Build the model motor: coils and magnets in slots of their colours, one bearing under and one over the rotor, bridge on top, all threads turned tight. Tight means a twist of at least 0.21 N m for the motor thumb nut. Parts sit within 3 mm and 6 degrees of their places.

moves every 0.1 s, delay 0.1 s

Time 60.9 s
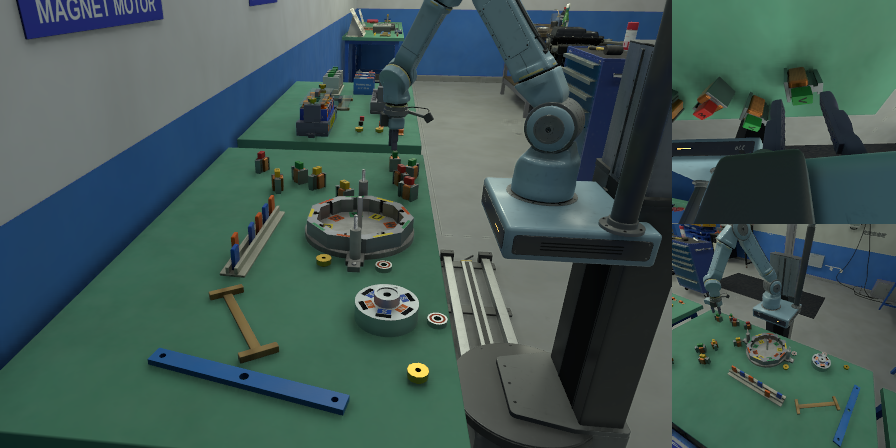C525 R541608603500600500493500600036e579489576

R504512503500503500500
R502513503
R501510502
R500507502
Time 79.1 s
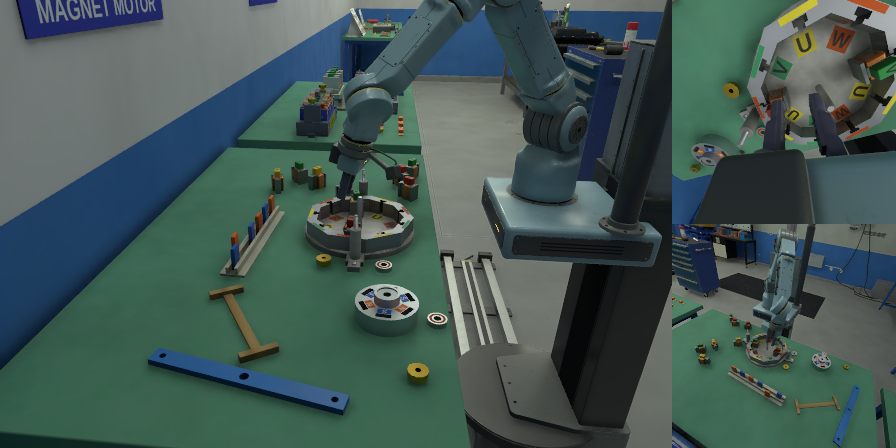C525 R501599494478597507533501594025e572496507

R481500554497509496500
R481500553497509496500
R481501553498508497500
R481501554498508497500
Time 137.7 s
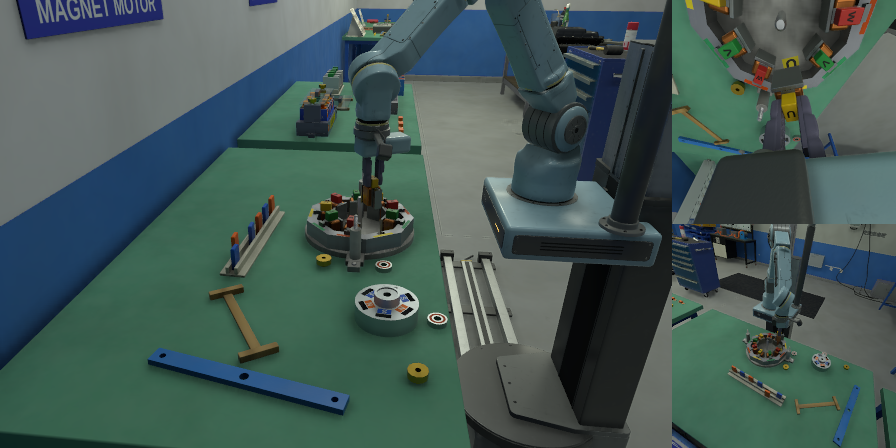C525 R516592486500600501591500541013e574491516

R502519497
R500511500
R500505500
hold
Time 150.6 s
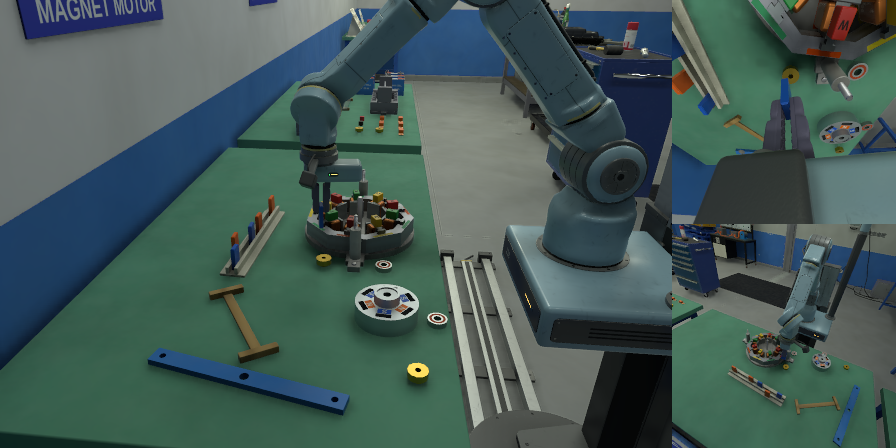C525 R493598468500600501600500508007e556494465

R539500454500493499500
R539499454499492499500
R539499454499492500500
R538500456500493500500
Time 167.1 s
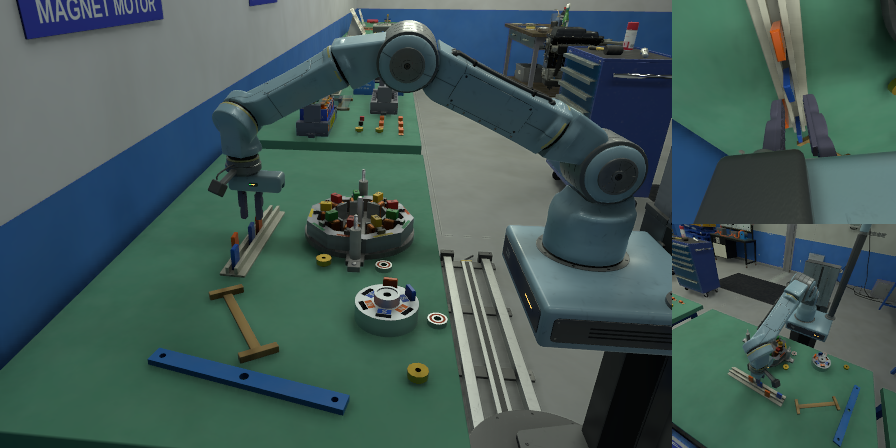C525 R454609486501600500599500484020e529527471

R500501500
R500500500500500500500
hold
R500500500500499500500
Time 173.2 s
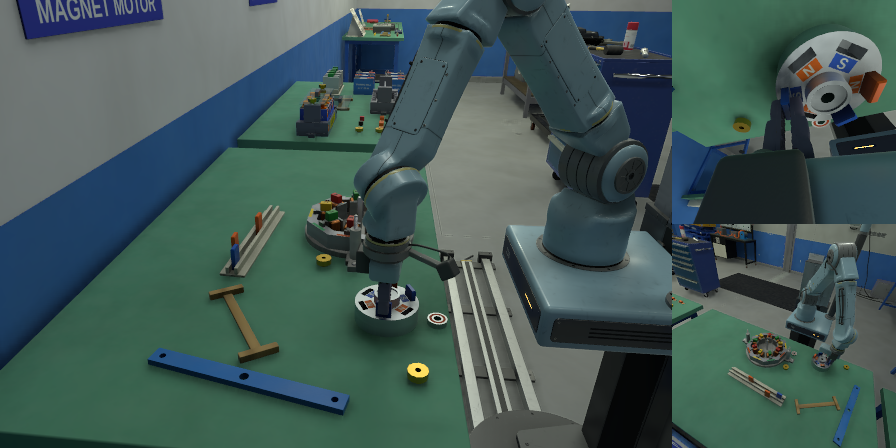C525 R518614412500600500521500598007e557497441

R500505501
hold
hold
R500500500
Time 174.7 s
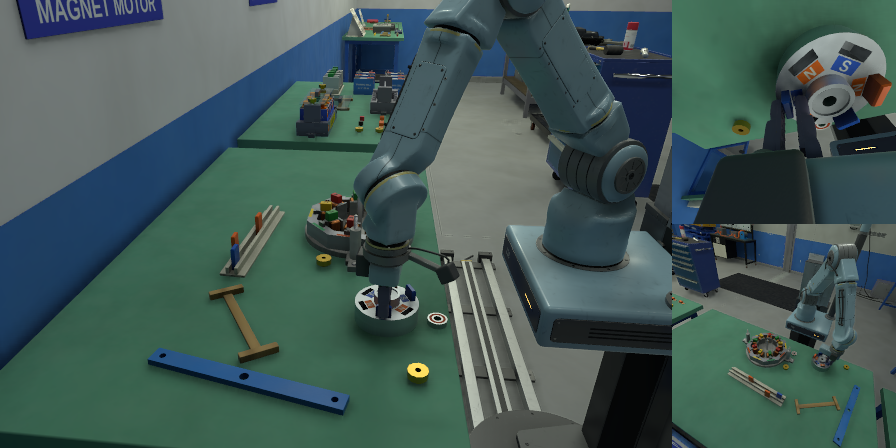C525 R518615412500600500521500598012e557498441

R497481503500498500508
R490484509500493500500
R482491516500487500500
R471497526500480500500
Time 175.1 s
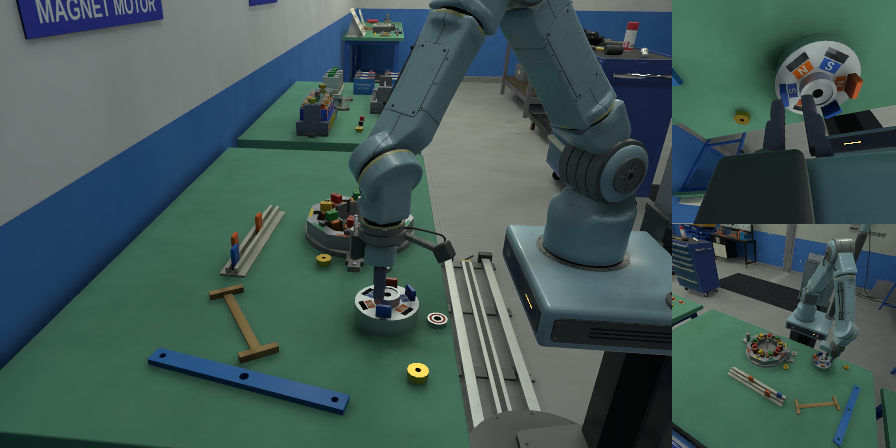C525 R514608415500600500514500599020e559495445

R464500534500474500500
R459501538500470500500
R458500538500469500500
R456500539500468500500
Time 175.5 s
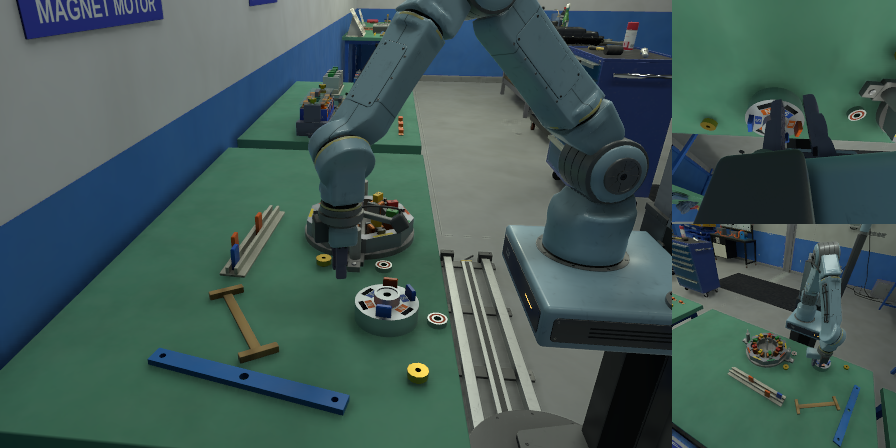C525 R499607430500600500474500596020e551498457

R456501539500469500500
R456501539500469501500
R458500538500469501500
R457500539500468500500
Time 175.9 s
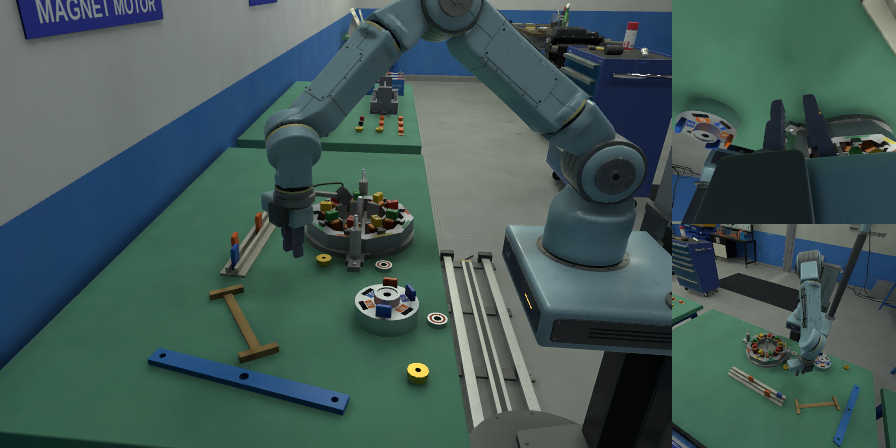C525 R479608447500600500433500574020e542507471

R456501539500468500500
R458501537500469501500
R461500534500471501500
R467500529500476500500
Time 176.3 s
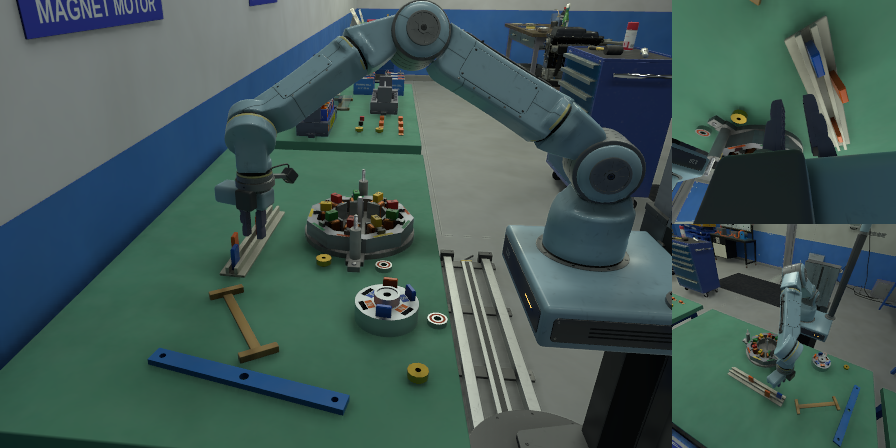C525 R461608464500600500406500535020e534520482

R475500522500482500500
R484500514500488501500
R492502507500494501500
R497504502500497500500
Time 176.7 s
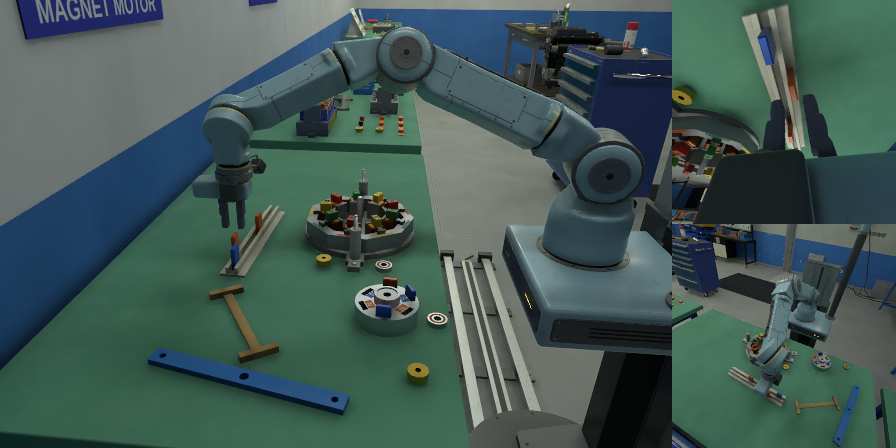C525 R452608473500600500401500512020e528531485

R499504500
hold
hold
hold
R500502500
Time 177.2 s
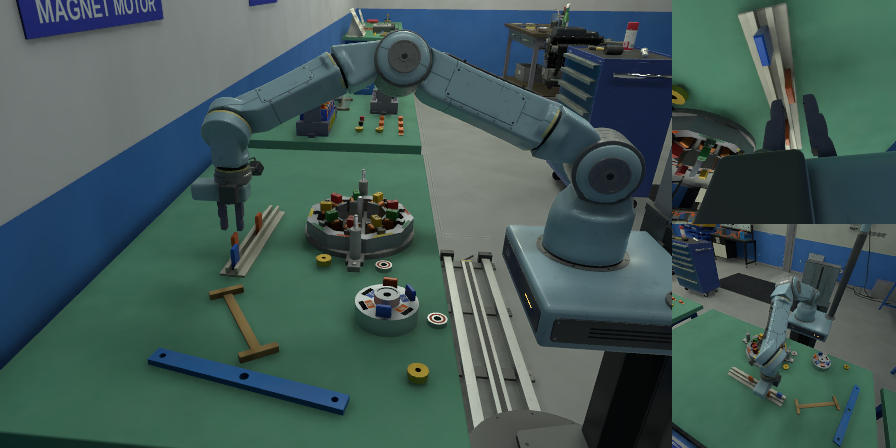C525 R451609473500600500401500510020e528532485

R500504500500499500500
R500508500
R500511500500499500500
R499511500
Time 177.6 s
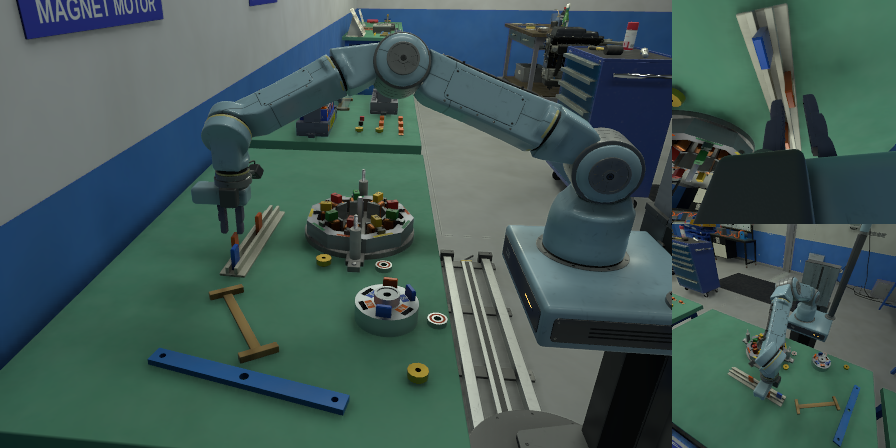C525 R451612473500600500400500509020e527533485

R498510500
R498506500
R498503500500500500480
R499501500
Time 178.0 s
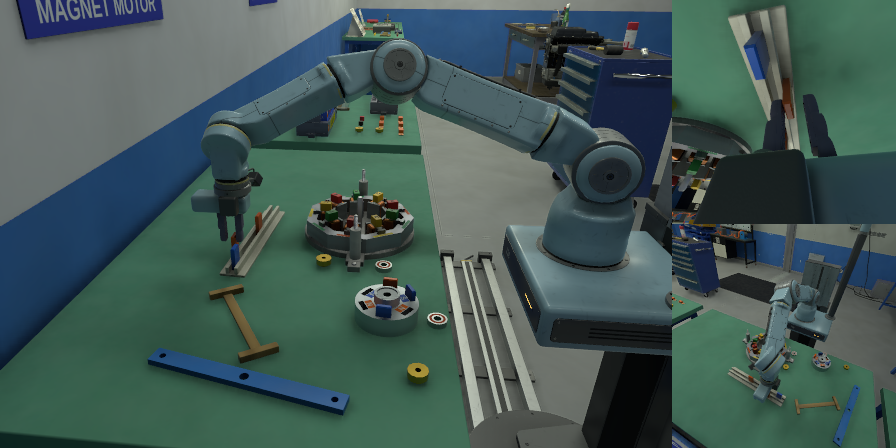C525 R450615473500600500400500509020e526536485

hold
hold
hold
hold
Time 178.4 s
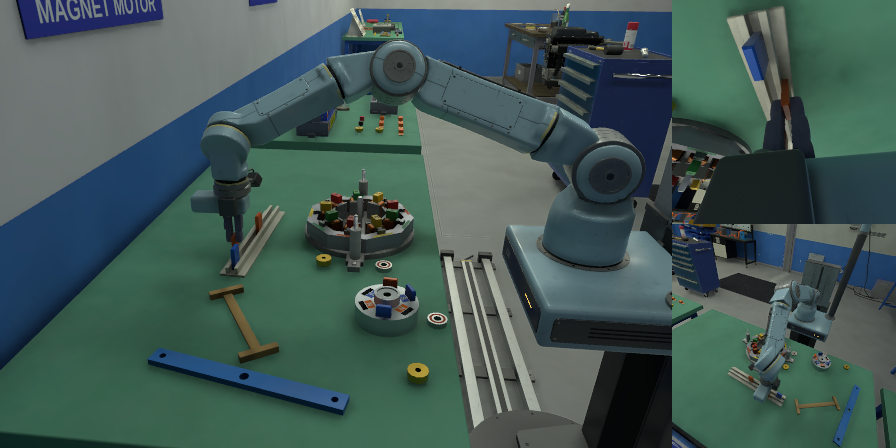C525 R450615473500600500400500509007e526536485

hold
R500497500
R500491500
R500480500
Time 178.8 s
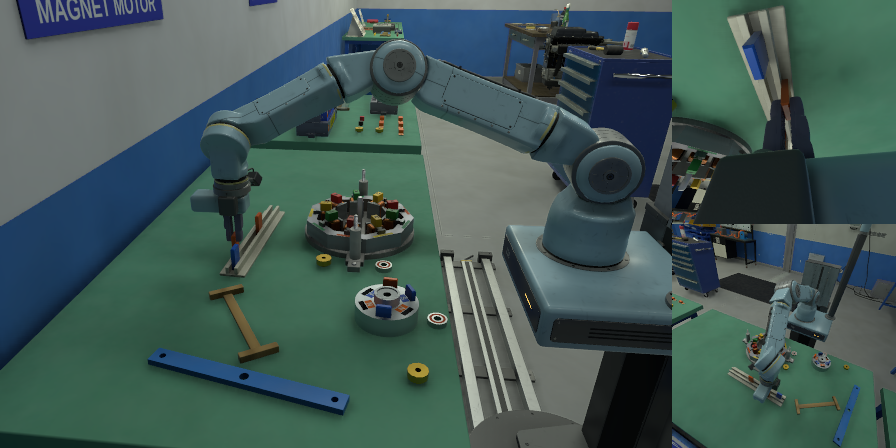C525 R450614473500600500400500509007e526536485

R501471499
R504467496500499500500
R510470491500498500500
R521480482500496500500
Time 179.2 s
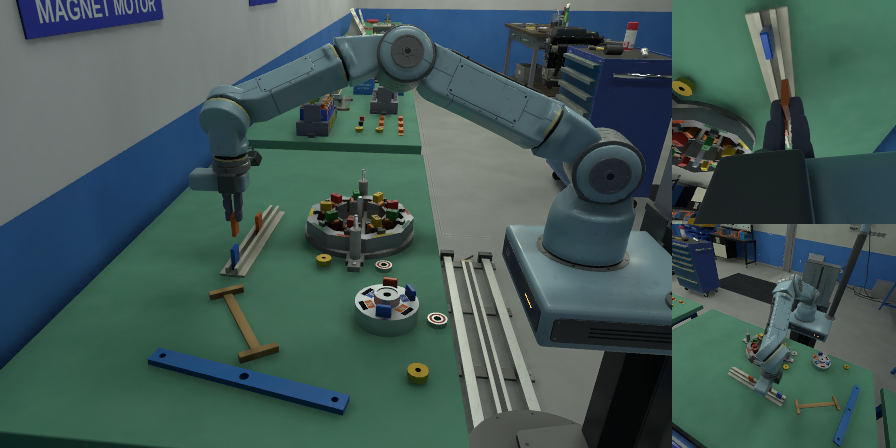C525 R451602472500600500400500508007e529530484

R532490473500494500500e519468501
R540496466500493500500
R545499462500492500500
R547500460500492500500
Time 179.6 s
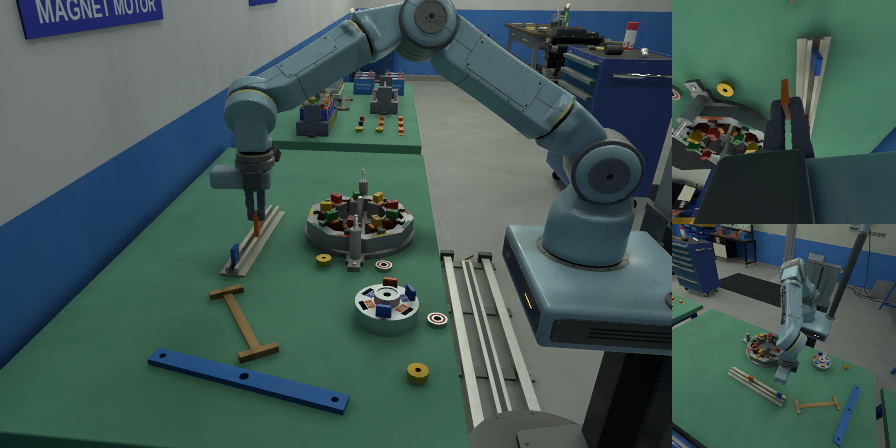C525 R466598459500600500400500498007e536516484

R546500461500492499500
R546499460500491499500
R546500461500491500500
R546500461500492500500
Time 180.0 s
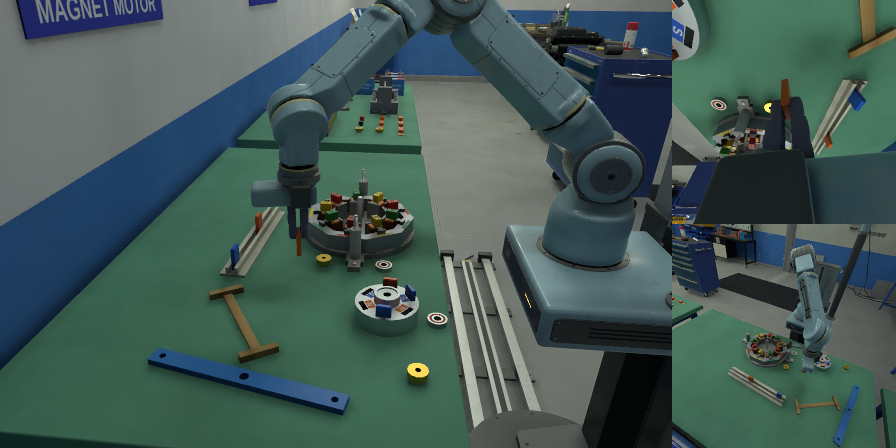C525 R486598441500600501401500485007e545504478

R545501461500492499500
R540508466500493499500
R534515471499494500500e502498487
R525518479499495500500
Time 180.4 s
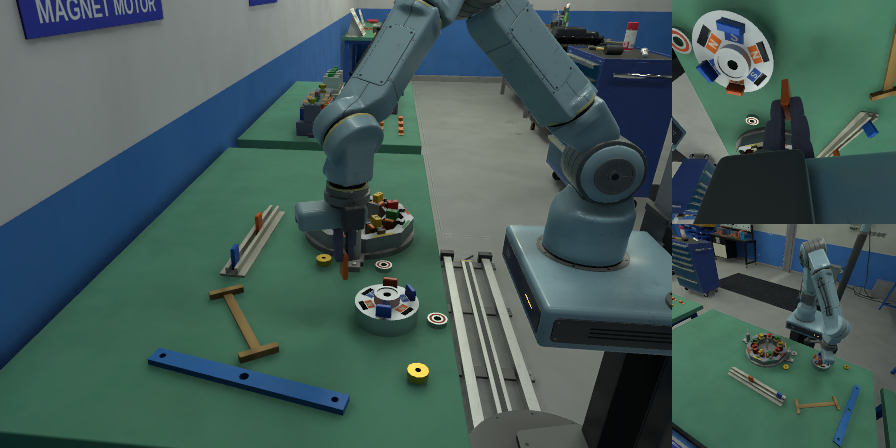C525 R505600425500600501404500474007e551498470

R515518487500497500500
R507513494
R502507498
hold
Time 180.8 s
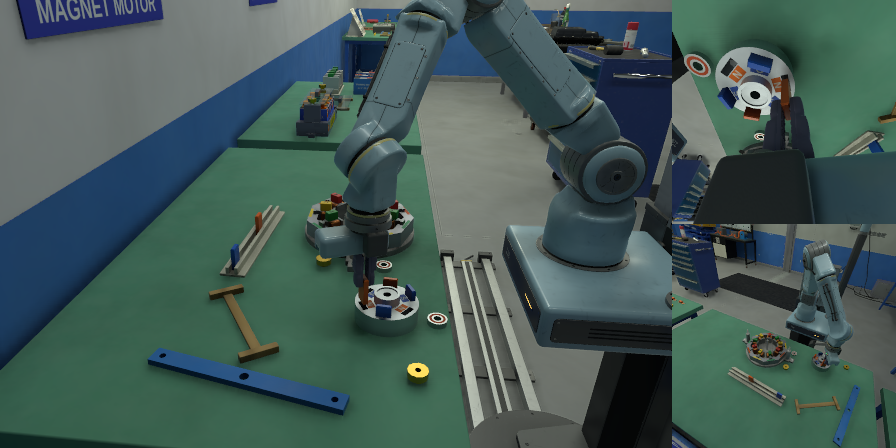C525 R511607420500600500405500470007e549499466

hold
hold
R500500500
R500501500
R500503501
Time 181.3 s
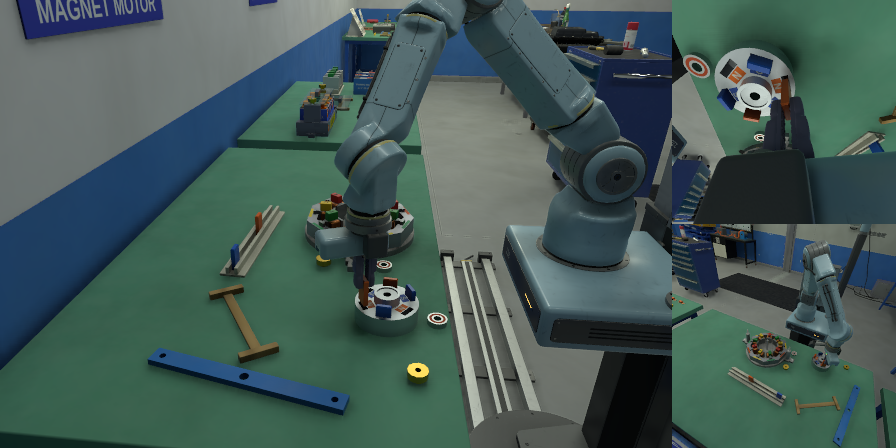C525 R511607420500600500405500470007e549500466

R500504501
R500505500
R500506499
R500506500
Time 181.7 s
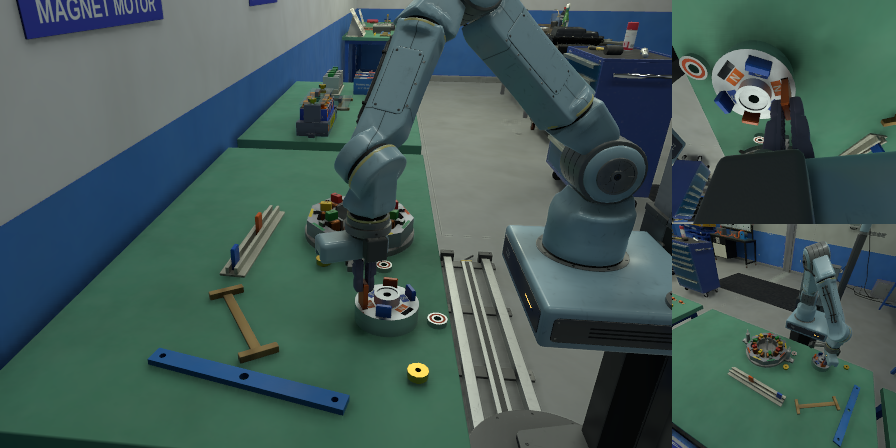C525 R511609420500600500405500470007e548501465

R500506500
R500506500
R500507500
R500507501
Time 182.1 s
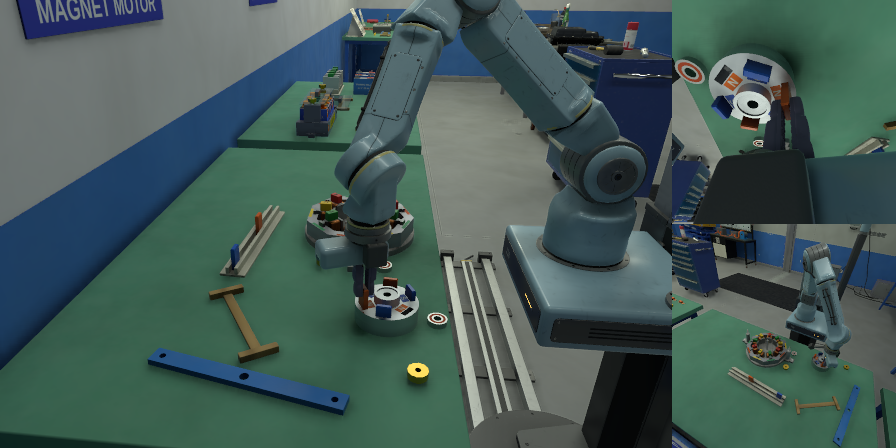C525 R511611420500600500405500470007e547502465

R500507501
R500506500
R500507500
R500507500
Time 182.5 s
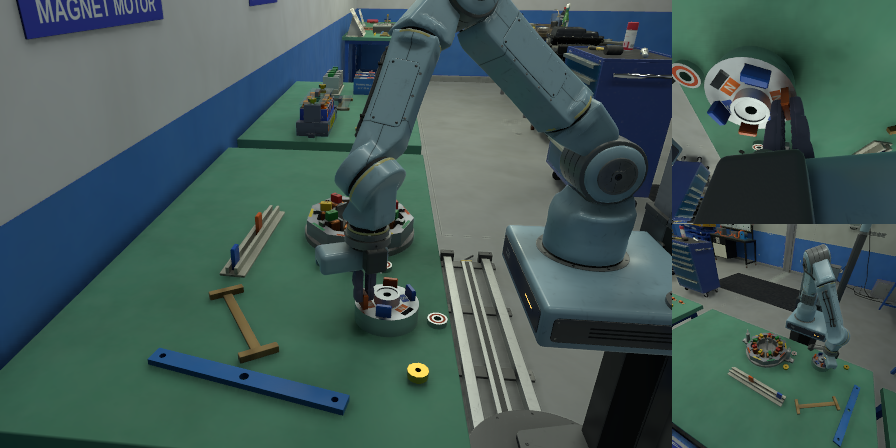C525 R511614420500600500405500470007e546503464

R500507500
hold
hold
R500500500
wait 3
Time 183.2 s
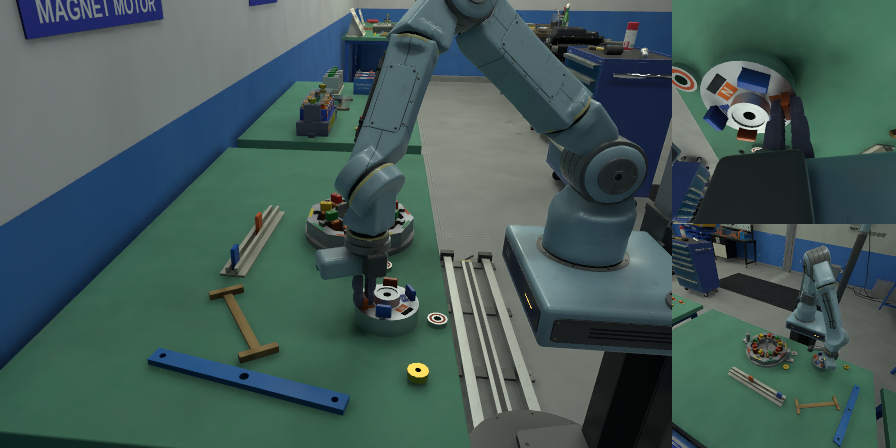C525 R511616420500600500405500470007e545504464

R500500500500500500510
hold
hold
hold
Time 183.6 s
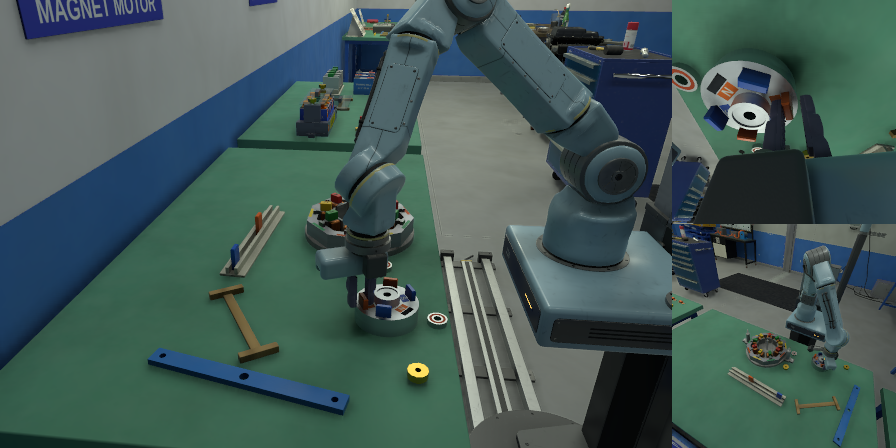C525 R511616420500600500405500470017e545504464

hold
R500498500
R501495501
R501488502
R499481502500500500503
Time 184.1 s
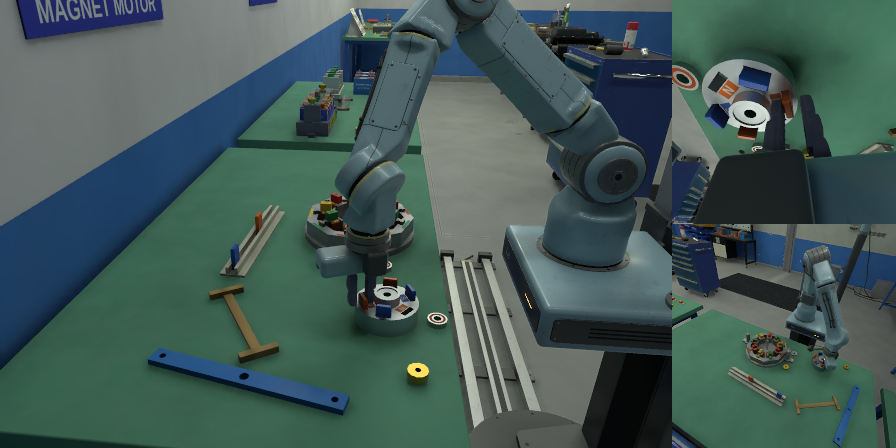C525 R511615420500600500405500470017e546503464

R491482505500501500500
R482490511500504500500
R470496519500507499500
R460499526500509500500
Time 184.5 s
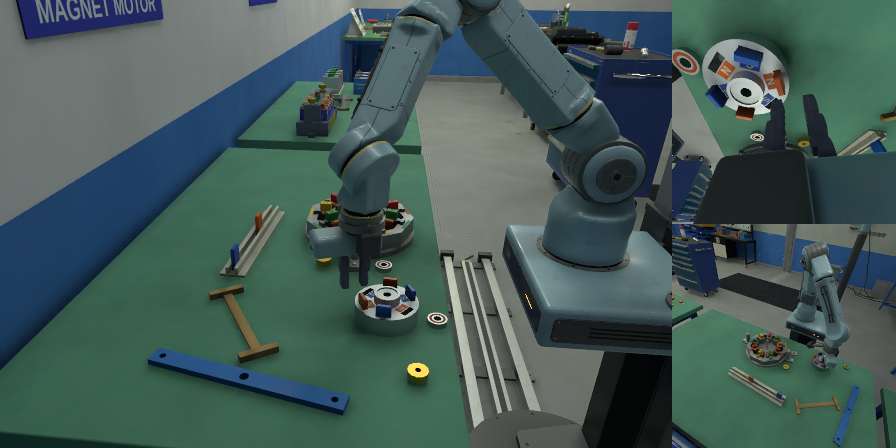C525 R507608423500600500404500473020e548501467

R454500530500510500500
R452500532500511500500
R452501533500511500500
R451501534500511500500
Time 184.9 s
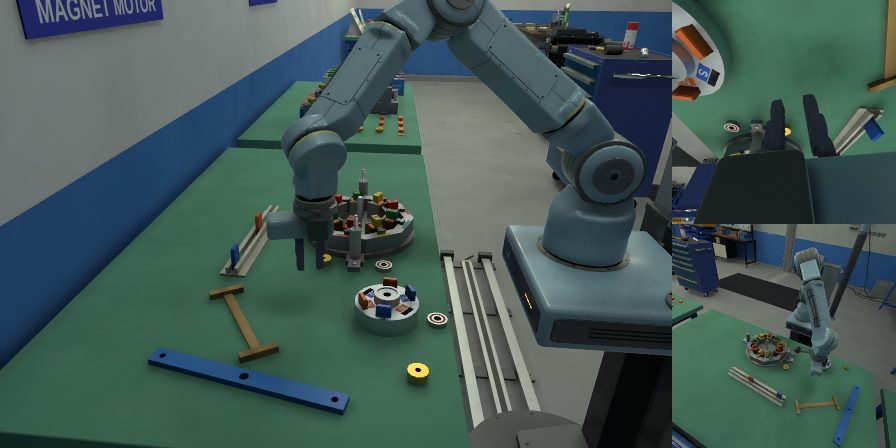C525 R488607436500600500401500488020e542508474

R451500532500511500500
R452500532500511501500
R456500530500510501500
R463500526501509500500
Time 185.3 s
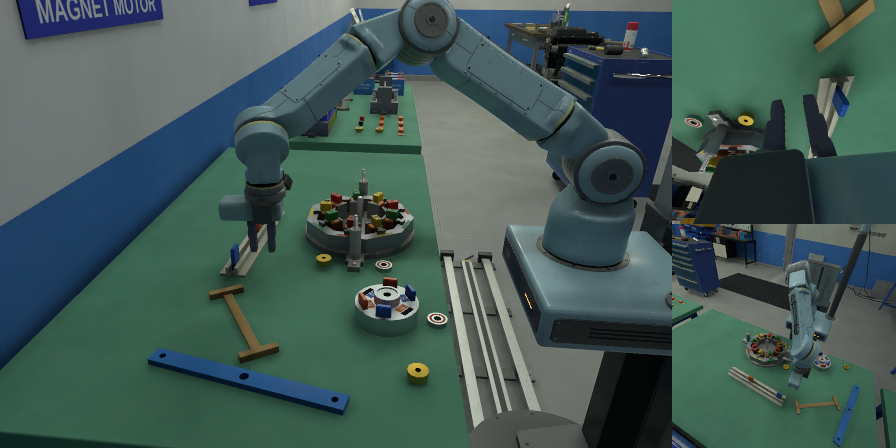C525 R467608451500600500400500505020e534519478

R472500518501507500500
R482501511500504501500
R491502506
R497504503500501500500
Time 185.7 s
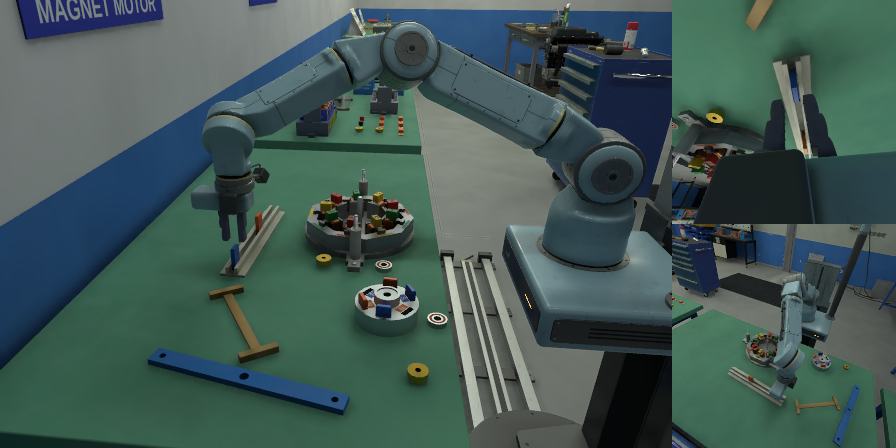C525 R454608460500600500401500515020e528528478

R499504500
hold
hold
R500502500
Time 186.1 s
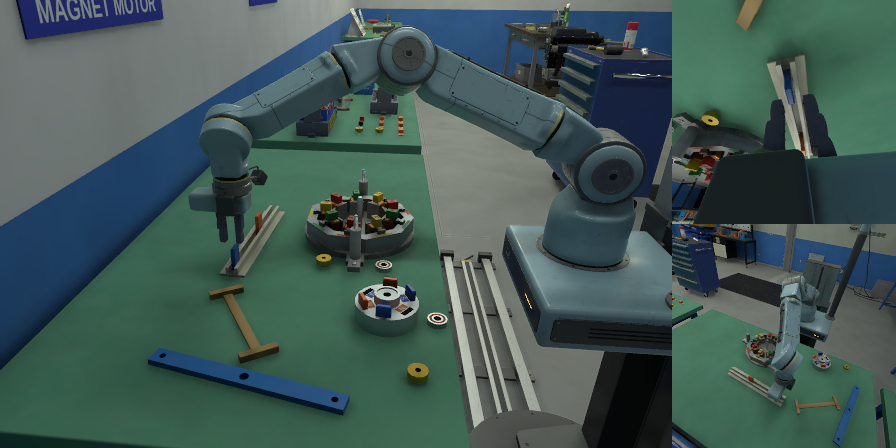C525 R453609460500600500401500516020e528530478

R501504500500499500500
R501508500
R500510500
R499511500
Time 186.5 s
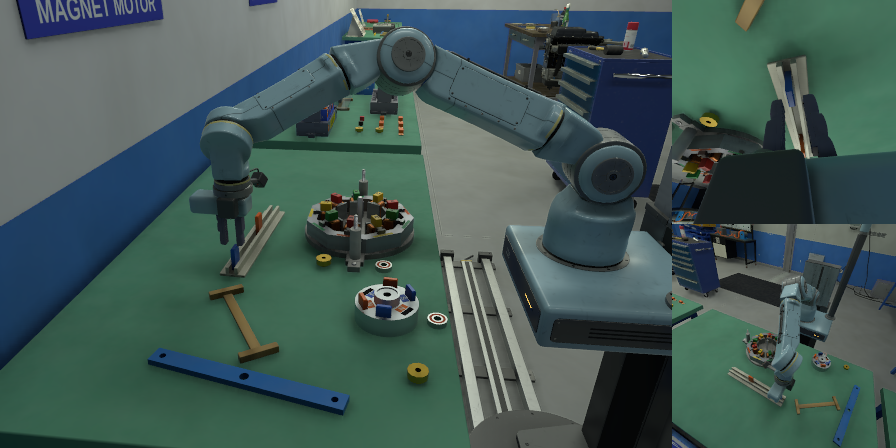C525 R453611460500600500401500515020e527531478

R498510500
R498507500
R499503500500500500480
hold
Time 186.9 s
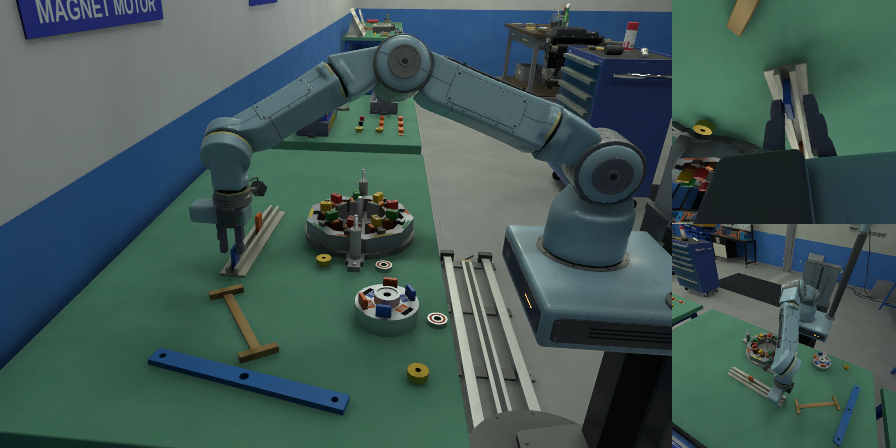C525 R453615460500600500401500515020e526533478

hold
hold
hold
hold
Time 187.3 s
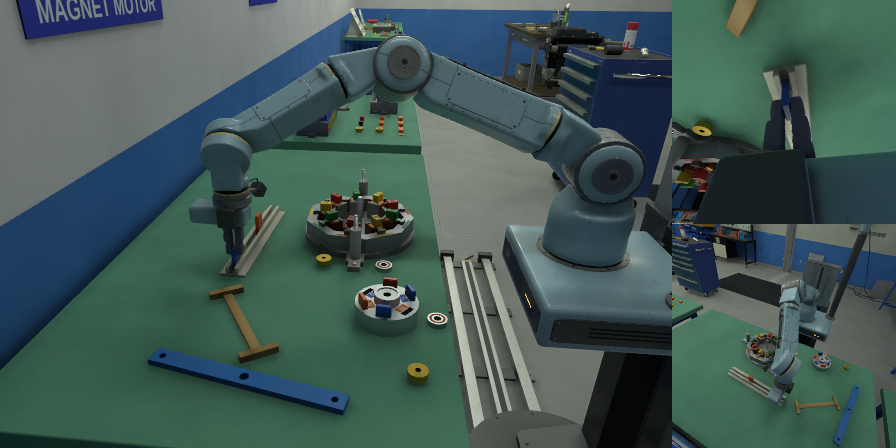C525 R453615460500600500401500515007e526533478

hold
R500497500
R500493500
R501482500
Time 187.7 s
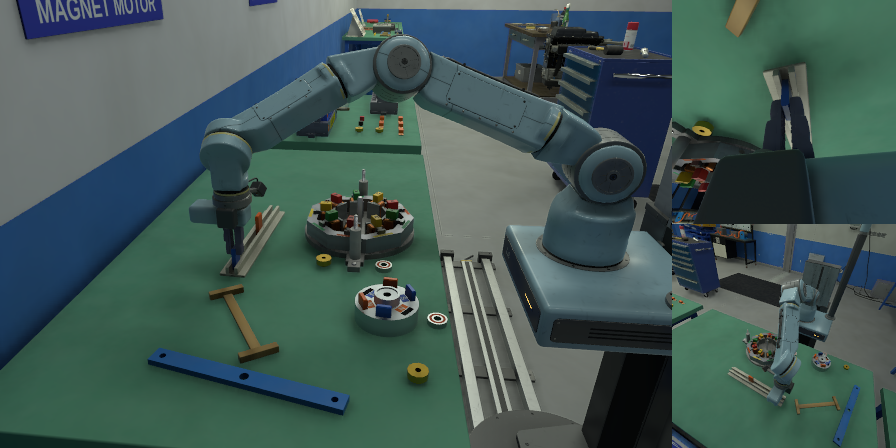C525 R453615460500600500401500515007e526533478

R503473499500501500500
R511470495500503500500
R520474490500506500500e516471502
R532483484500509500500e520466502
